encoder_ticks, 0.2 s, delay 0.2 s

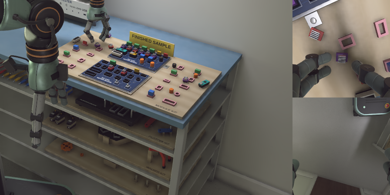R joints -24 88 132 72 -74 -46, 327 -369 1069, 0 0 -100, 0 100 0, 126, tips 0 -75 146, 12 74 147, -12 74 147. L joints -40 58 94 55 -52 47, 225 517 835, 0 0 -100, -73 -68 0, 30, tips 0 24 145, 12 -23 146, -12 -23 146. Torso joints 877. Base. Camera 586 -1018 1584, -7 83 -55, 99 13 6
1770,3044,3550,2862,1210,1526,126,0,-75,146,12,74,147,-12,74,147,1592,2708,3116,2678,1459,2581,30,0,24,145,12,-23,146,-12,-23,146,877,0,0,2048

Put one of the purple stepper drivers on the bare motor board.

1777,3030,3550,2857,1196,1522,126,0,-75,146,12,74,147,-12,74,147,1620,2668,3094,2654,1443,2556,30,0,24,145,12,-22,146,-12,-23,146,877,0,0,2048
